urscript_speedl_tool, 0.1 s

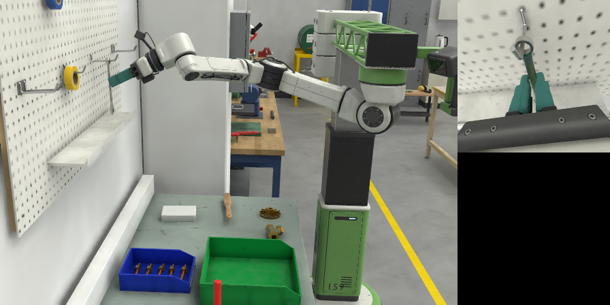R -340 272 1555, -90 44 -4, -4 1 100, 12. Camera 1762, 1 30 95, 100 -2 0

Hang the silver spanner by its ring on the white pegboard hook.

speedl(in_tool([0.000, 0.000, 0.000, 0.00, 0.00, 0.00]), a=5)
rq_move(255)
